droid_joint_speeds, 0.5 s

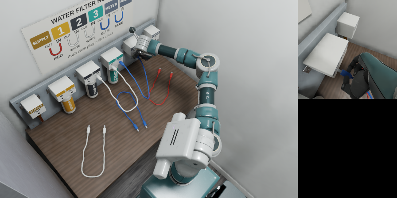R joints 109 54 -117 76 -106 72 -55, 663 -412 959, 39 24 -89, 0 -97 -26, 3, tips 18 34 106, 18 58 108, 6 45 62, -10 43 55, -22 42 50. Torso joints 641. Base. Camera 29 258 1916, 34 -45 -83, -71 -70 9

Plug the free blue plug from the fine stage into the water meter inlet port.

[-0.01, -0.05, 0.00, -0.06, 0.02, 0.03, 0.02, 1.00, 0.003, 0.024, -0.020, 0.006, -0.020, -0.020, 0.000, 0.000, 0.000, 0.000, 0.000, 0.000, 0.000, 0.000, 0.000, 0.000, 0.000, 0.000, 0.000]
